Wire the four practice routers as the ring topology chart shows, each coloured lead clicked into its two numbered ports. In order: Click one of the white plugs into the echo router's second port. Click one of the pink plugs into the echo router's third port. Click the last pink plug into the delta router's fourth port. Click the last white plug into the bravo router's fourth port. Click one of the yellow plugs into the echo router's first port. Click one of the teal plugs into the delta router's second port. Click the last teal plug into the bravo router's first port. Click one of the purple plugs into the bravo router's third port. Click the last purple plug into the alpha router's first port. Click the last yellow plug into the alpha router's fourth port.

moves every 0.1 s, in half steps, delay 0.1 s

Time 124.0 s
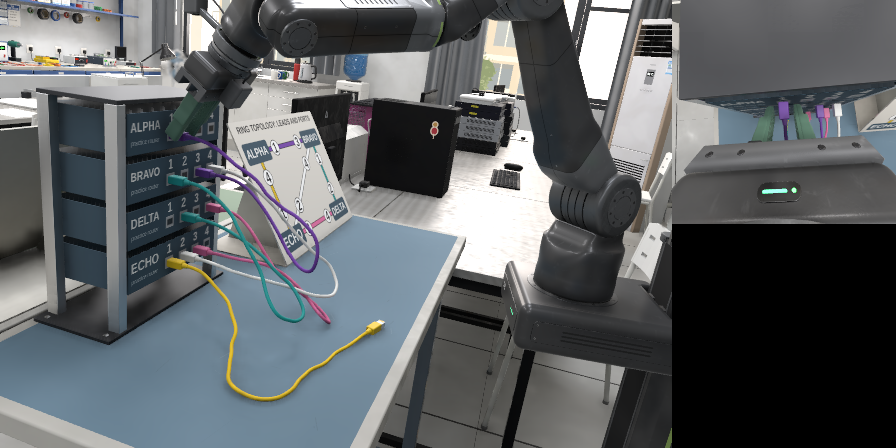C517 R447534447447583520534499594023e564469464

hold
R502496501
R503494502
R506490501
R518476497
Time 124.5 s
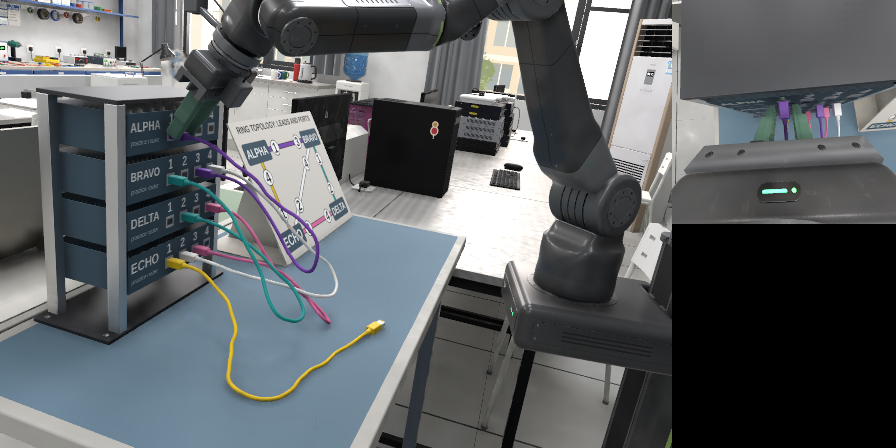C517 R447533447447583520534499594023e564469464

R531462491
R550450486500502500500
R565450486498506499515
R582470489493512496500
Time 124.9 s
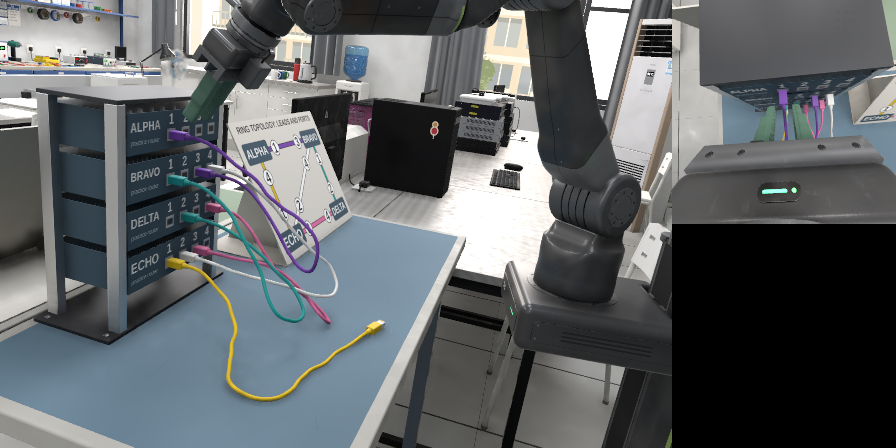C517 R455525444447583520535499594023e569465465

R595496494488522493500
R606518499487530490500
R611532502487534490500
R612542505487534490500
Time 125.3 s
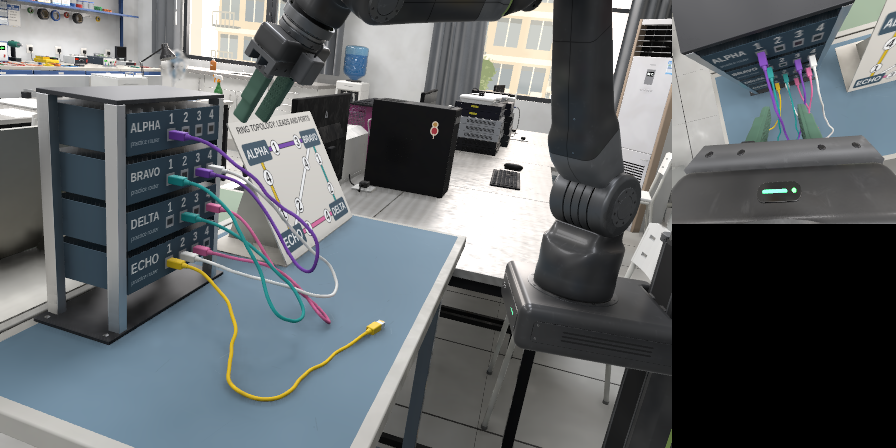C517 R476526443456587522551505586038e582457467

R609548505489536491500
R605556505492538490500
R600564505497538489500
R596568507499536490500
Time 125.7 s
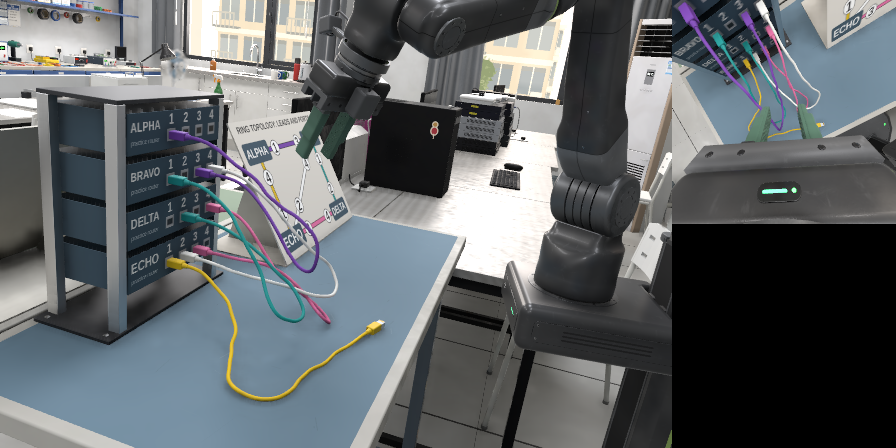C517 R498537443468591526573506568038e592452470

R595570509501536491500
R591572508505538491500
R583576506507540492500
R567586505510540495500
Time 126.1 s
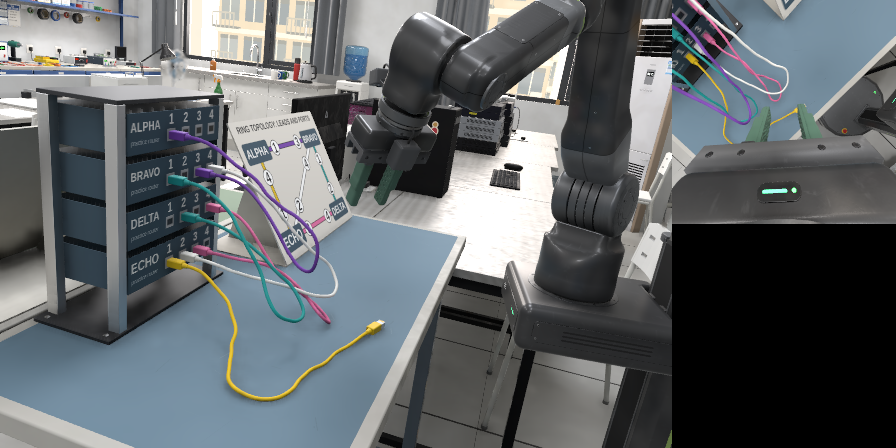C517 R518553444482592536589500546038e595452467

R550594507515542495500
R534602506516546496500
R519606507516548500500
R506604506516546505500
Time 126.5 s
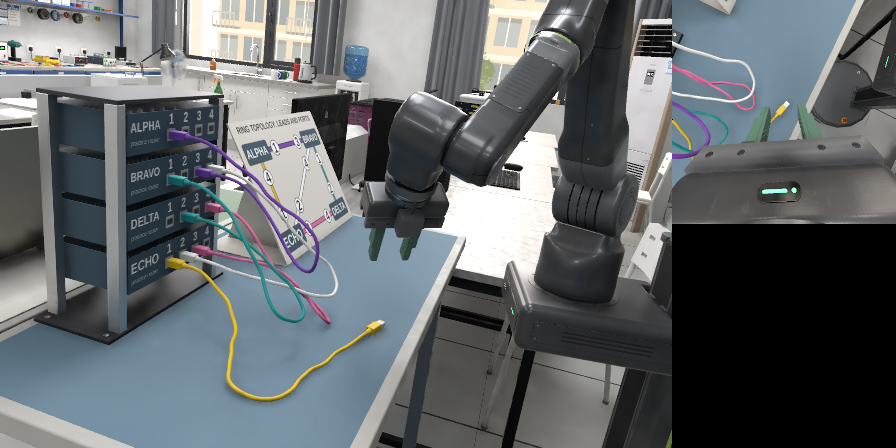C517 R528574445498587549599494514038e587459456

R494594506515544507500
R491572504510536506500
R492546505504524505500
R496520502501512503500
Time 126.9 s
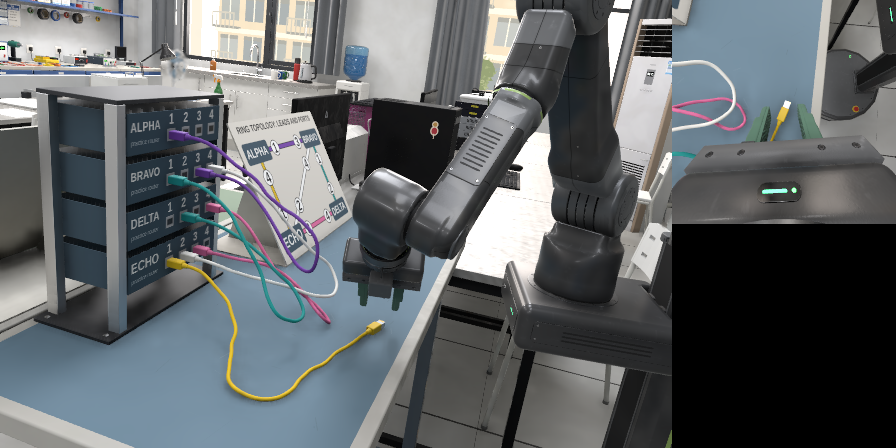C517 R527592446510582556599499484038e573473444

hold
R502498501
hold
R502500501
R502508501500498500500
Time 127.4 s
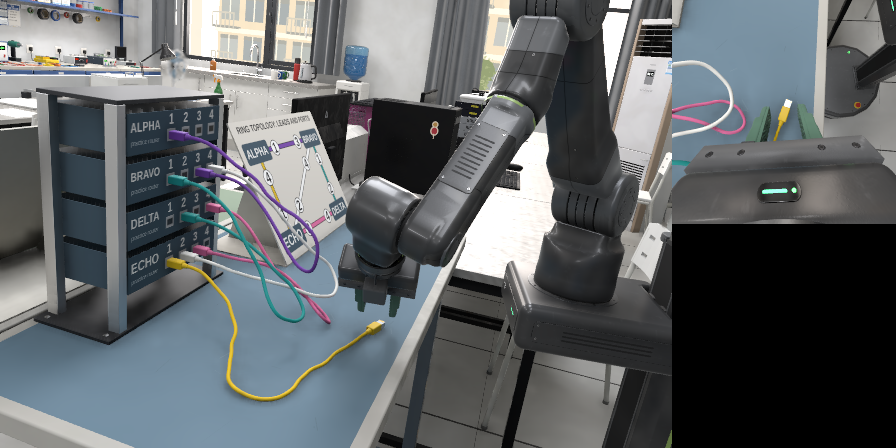C517 R526594446512582556598499480038e571475443

R502518501
R502526501
R502530501500498500500
R502524501
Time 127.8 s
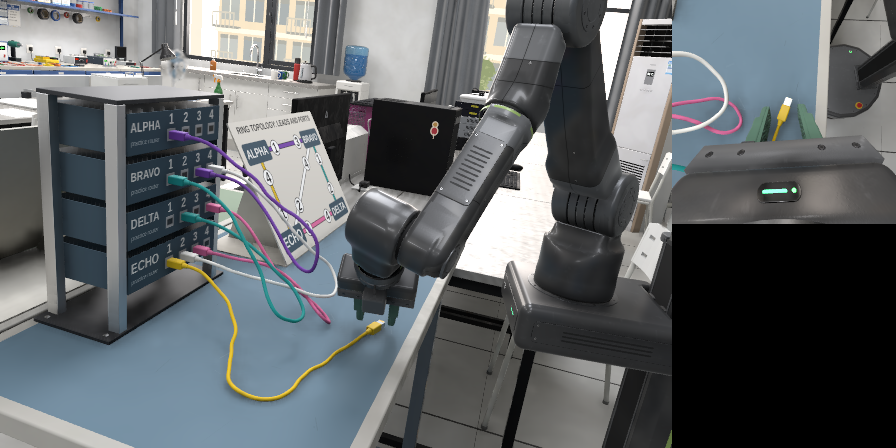C517 R526599446511582556598499481038e570478441

R503514502
R502506504
hold
hold
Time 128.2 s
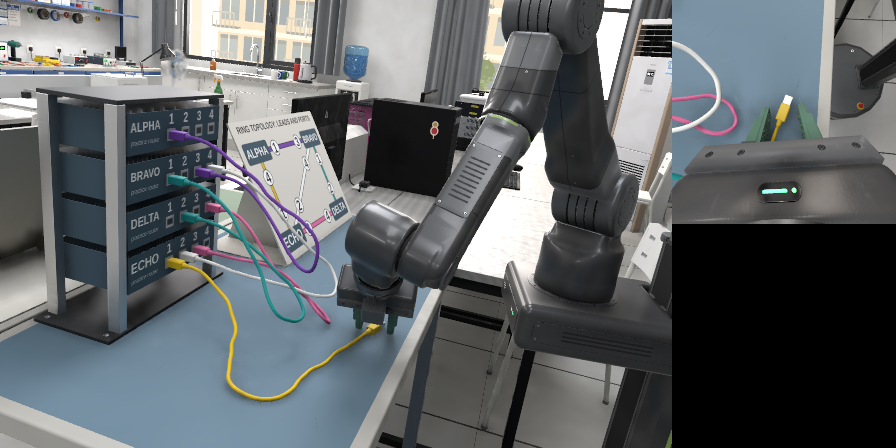C517 R526602446511582556598499482038e568480439

R502498501500500500462
hold
hold
hold
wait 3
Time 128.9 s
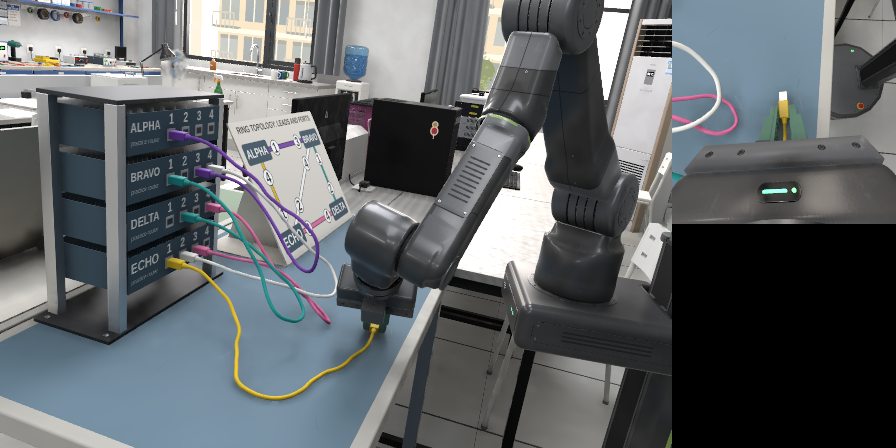C517 R526602446511582556598499482013e568480439

hold
hold
R502488501
R504474500
R510452503499498502500
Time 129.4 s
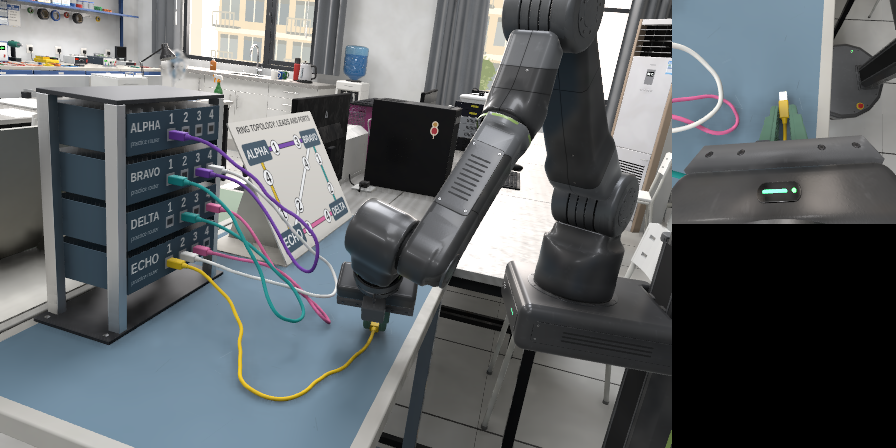C517 R526600446511582556598499482013e569479440

R511432509500496500500
R514418520500490500500
R516412531502484501500
R515408542502478501500
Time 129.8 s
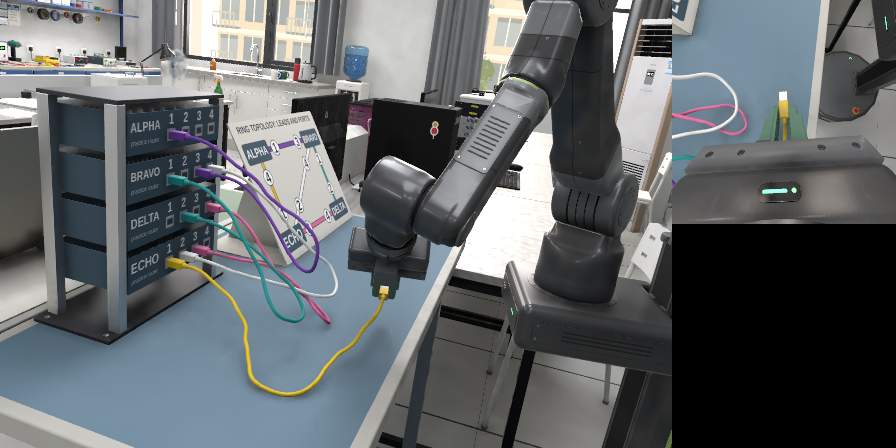C517 R529585449507582556599500488013e575470446

R509408547502472501500
R494410552500466500500
R481410554500460500500
R470410554502456501500
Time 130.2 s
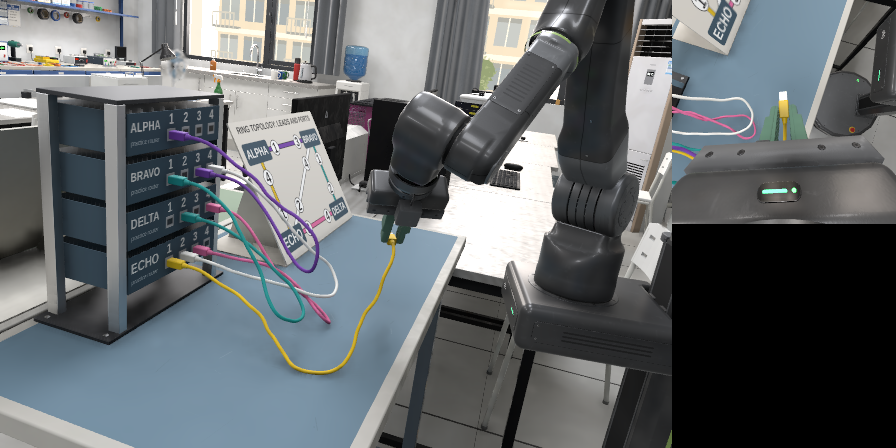C517 R529566459494582556599500511013e588457460

R465412554502454501500
R461414553502454501500
R457414548500452500500
R445422537500454500500
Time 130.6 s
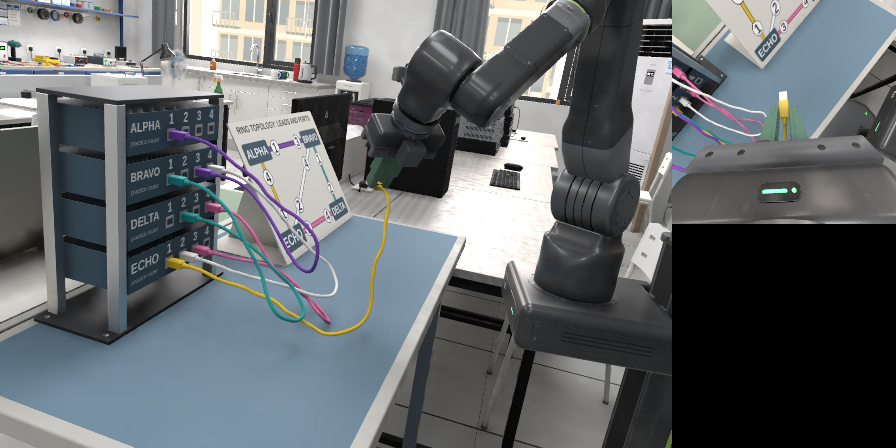C517 R521547470475582551590500544013e600448475

R433432522502454501500
R415442505502454501500
R405450494501454503500
R400456488499456502500
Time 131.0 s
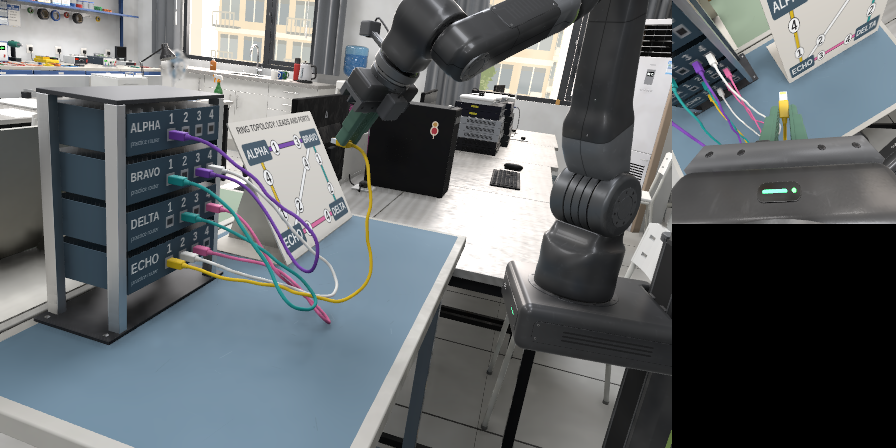C517 R505533474459582540570500572013e605446483

R398462483500458500500
R398478480502462501500
R399496478502466501500
R404512484500474500500
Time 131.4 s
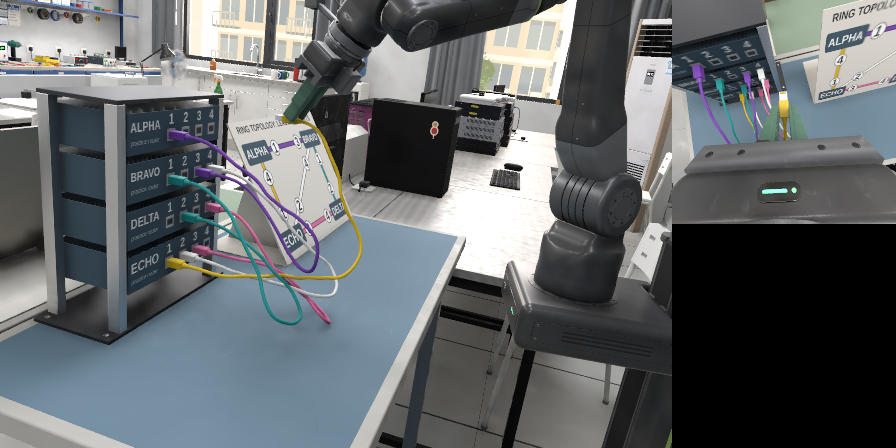C517 R482526470449582527545499589013e596448481

R412524491499482502500
R432528501499488502500
R451526508
R473518507
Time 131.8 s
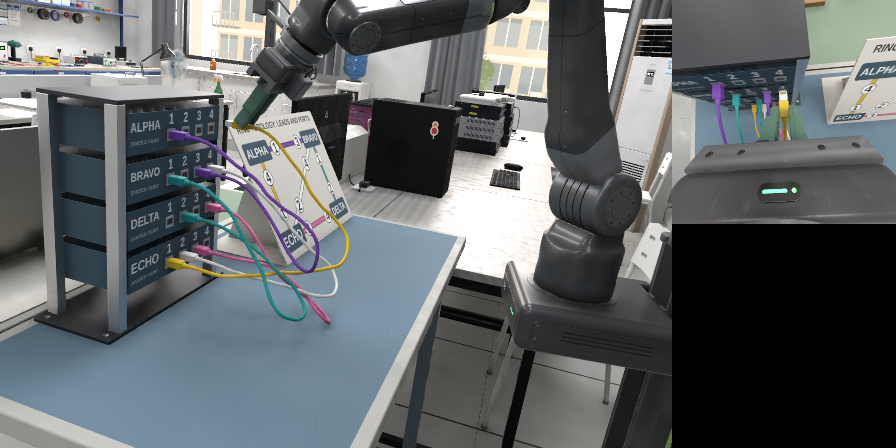C517 R465531469446582520534499594013e582454478

R488512504
R498504503
hold
hold
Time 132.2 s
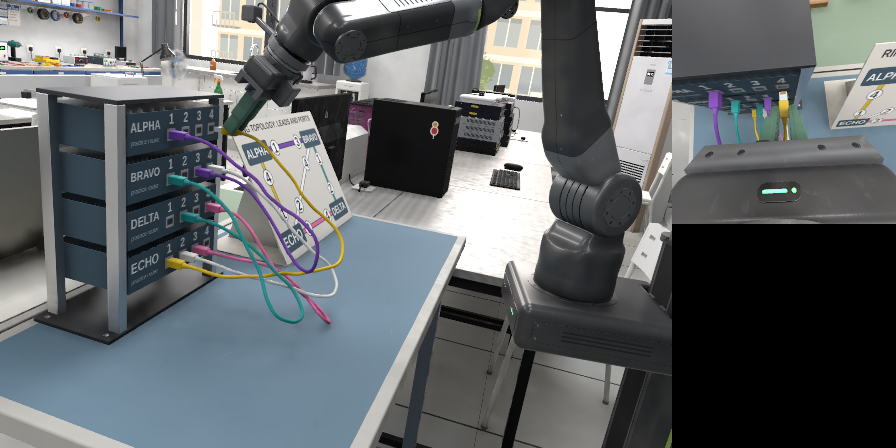C517 R462534470446582520534499594013e578456477

hold
hold
hold
R499498502500498500500
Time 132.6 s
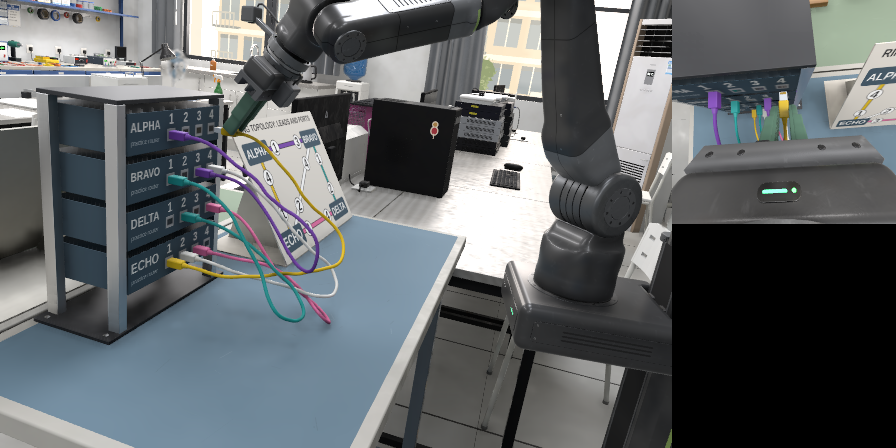C517 R462534470446582520534499594013e578456477

R496498502
R495498504
R494498506
R492498505
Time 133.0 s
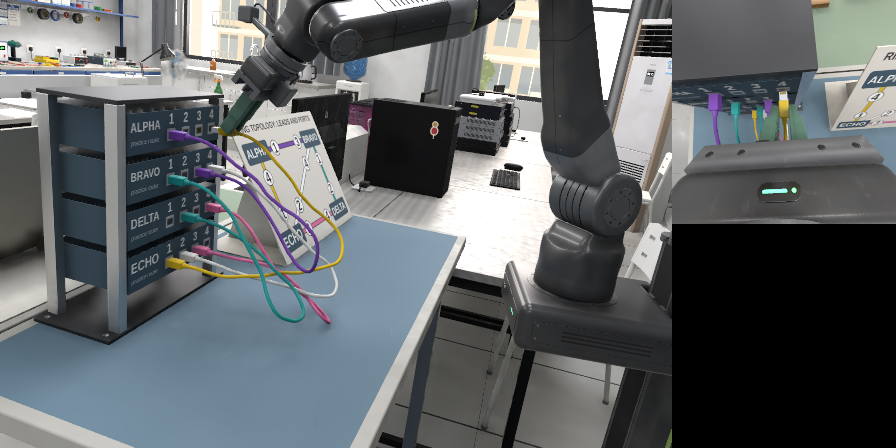C517 R460534470446582520533499594013e577457477

R492498505
R492496505
R489498507
R489500507
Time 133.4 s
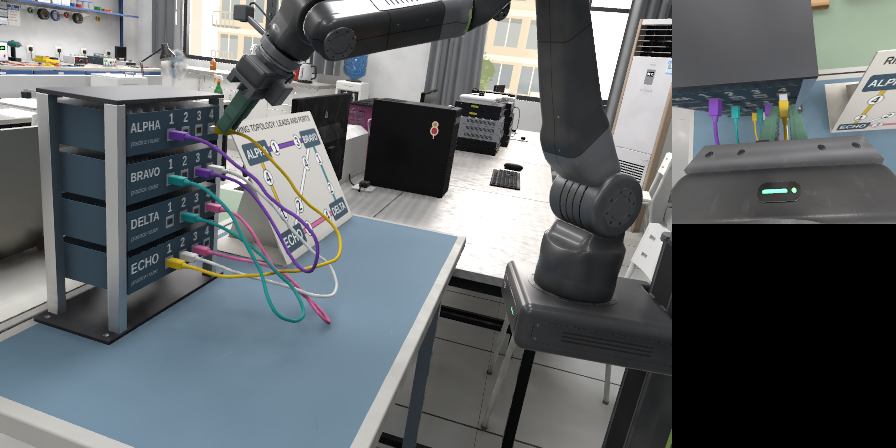C517 R458534471446582520533499594013e576458477

R489500507500500500500
R487500506
R484500507
R483500508
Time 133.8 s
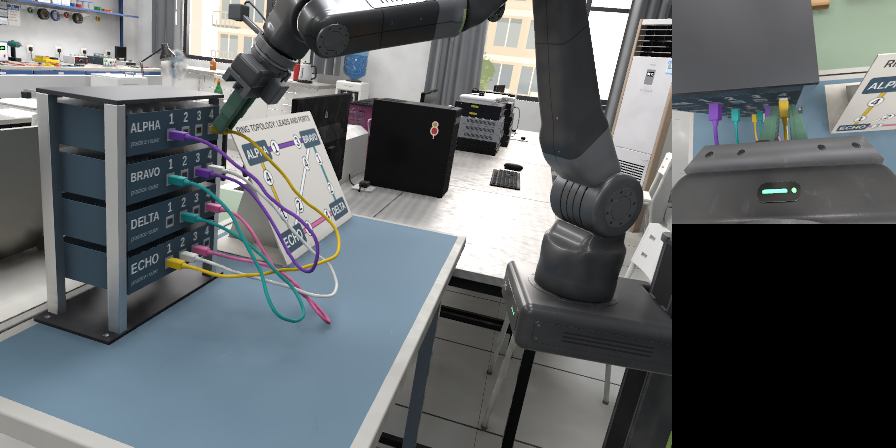C517 R457533471447582520533499594013e574459477

R483500508
hold
hold
R495500504
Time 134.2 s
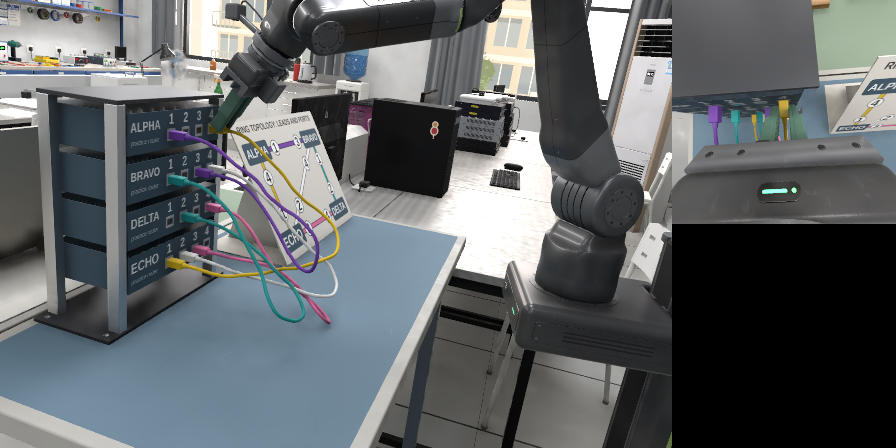C517 R456533471448583519533499594013e573459477

R504498500
R505498499
hold
hold
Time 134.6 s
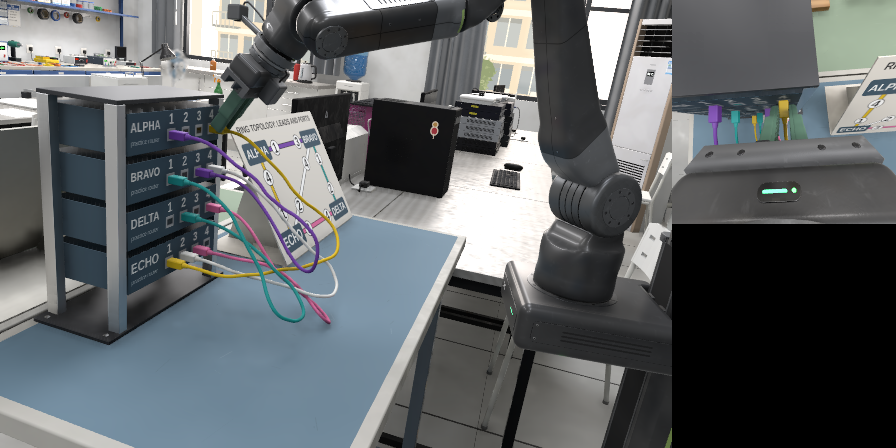C517 R456533471446582520533499594013e574458477

hold
hold
R505496499
hold
hold
R503498502
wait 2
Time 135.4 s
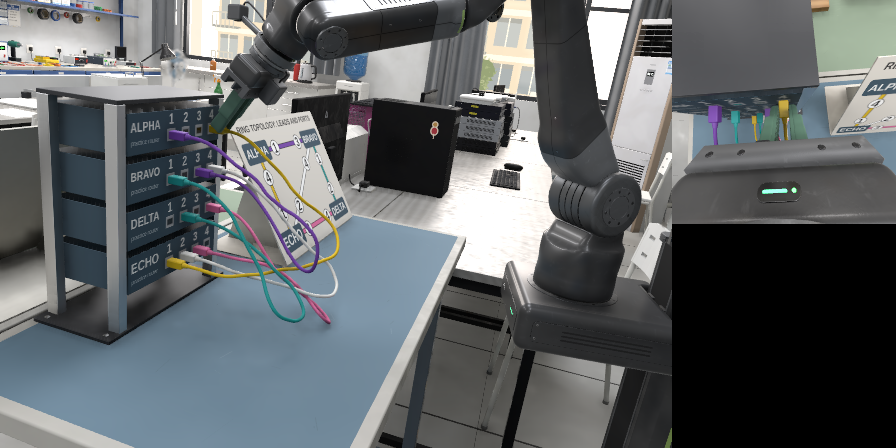C517 R456534471446582520533499594013e574458477

hold
R502498501
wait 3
R503498502500500500514
R505498499500500500510
R507496497
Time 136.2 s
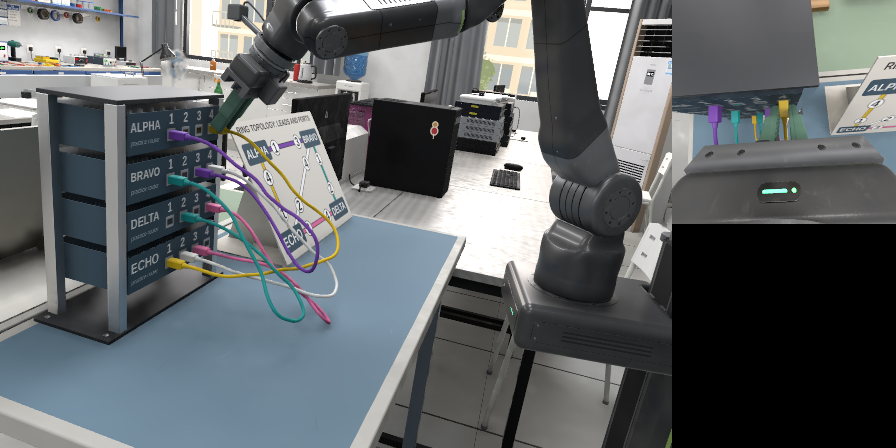C517 R456534471446582520533499594013e574458477

hold
hold
hold
hold
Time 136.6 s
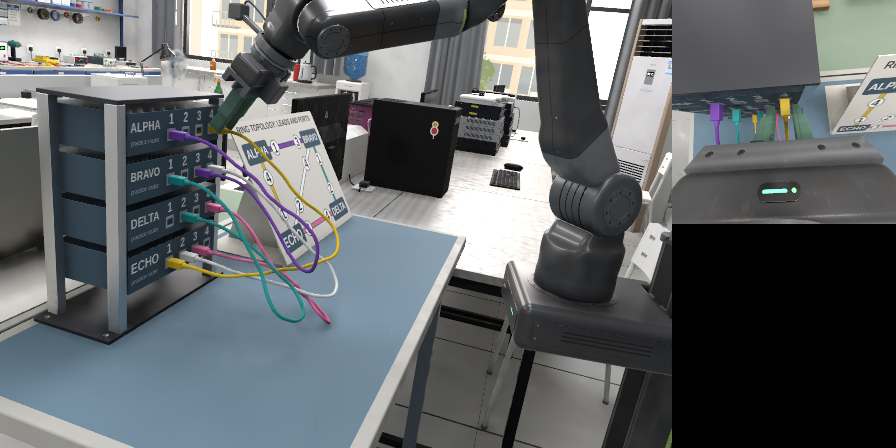C517 R457533471446582520533499594023e574458477

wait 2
R503496502
R506492501
R516478496
R529464492
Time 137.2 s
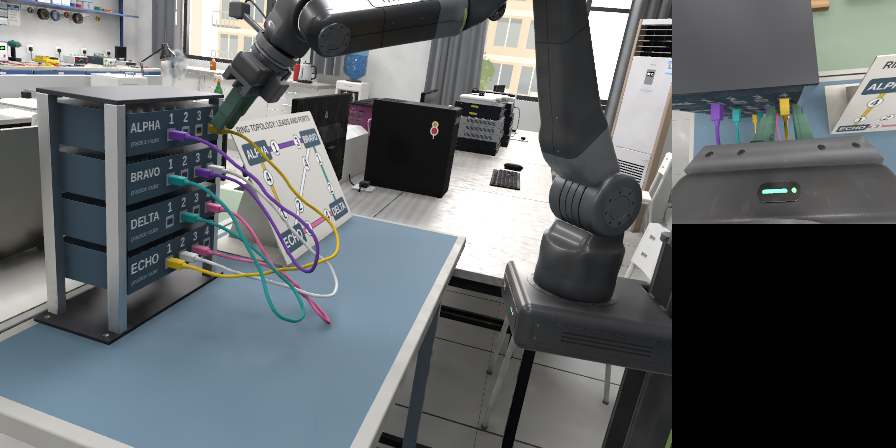C517 R457532471446582520533499594023e575458477

R546450486
R560446478498500499540
R575450466498500496540
R583462456496502491540
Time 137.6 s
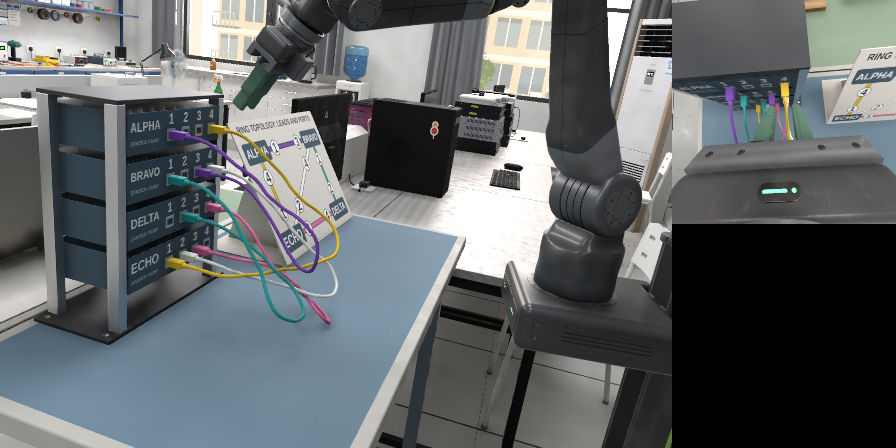C517 R468522466447582519533499594023e584453478

R587474450496502488540
R584486450496502488540
R565490462496502491540
R542494477497500493540
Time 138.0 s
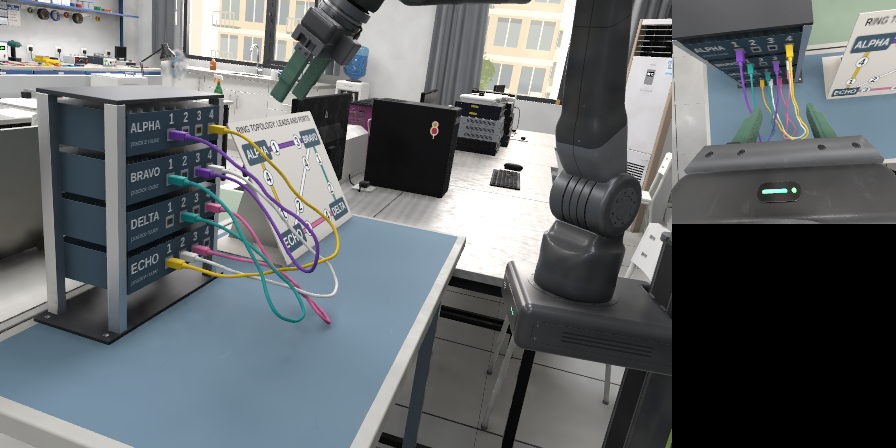C517 R485517456453586517534500594063e595449479

R521498489498500496540
R507500497499500497528
R500500500500500500500
hold
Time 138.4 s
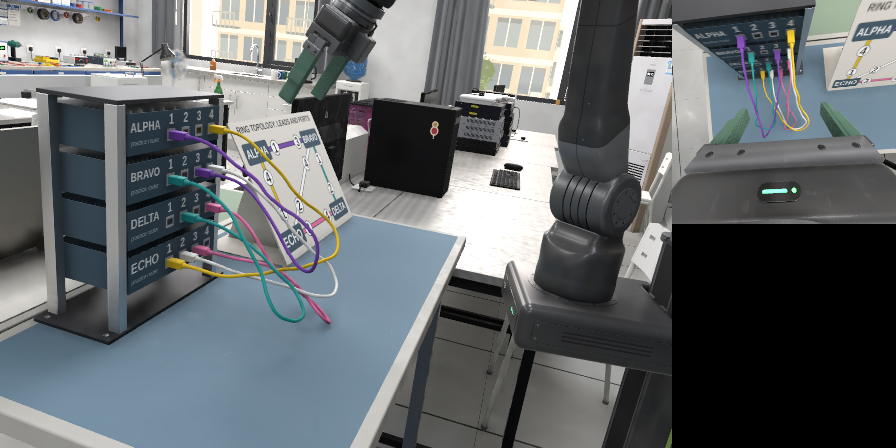C517 R489517453455588517534500594103e598448479

hold
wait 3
R500498504
hold
hold
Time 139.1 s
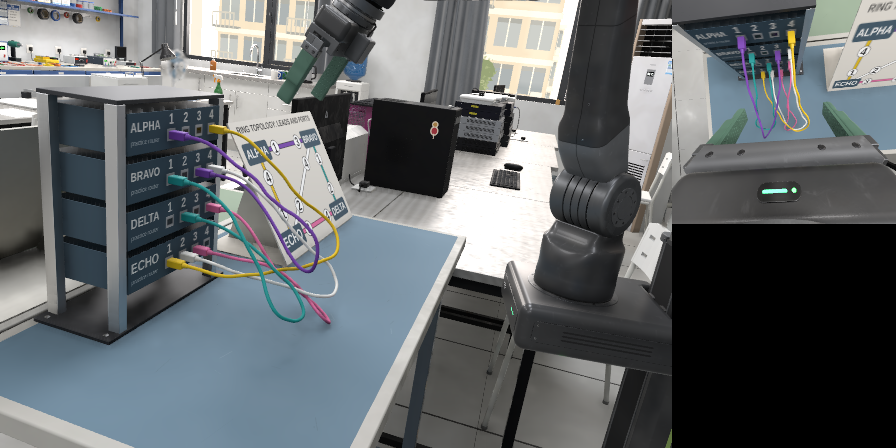C517 R489517453455588517534500594110e598448479

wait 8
R501500503
hold
hold
R503498502
hold
